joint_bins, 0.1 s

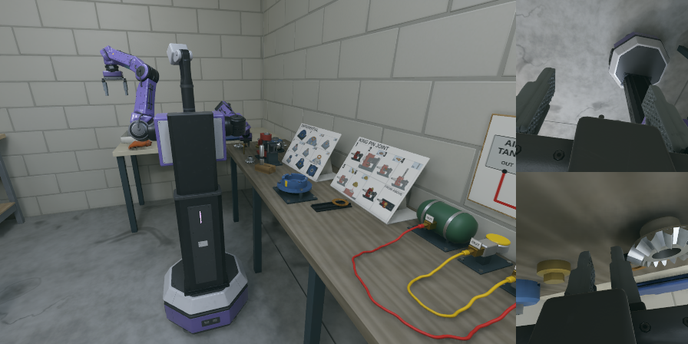R joints 106 -9 -45 71 100 -33 135, 698 -451 45, 57 -20 -79, 32 95 -1, 20. L joints 162 -16 -53 75 74 -133 6, 416 395 484, 0 0 -100, 0 -100 0, 94. Torso joints 700. Base. Camera -1334 30 556, 91 -26 -34, -27 -96 -1

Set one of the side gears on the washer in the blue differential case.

131 126 127 130 124 126 132 0 128 128 128 128 128 128 128 255 128 128 128 128
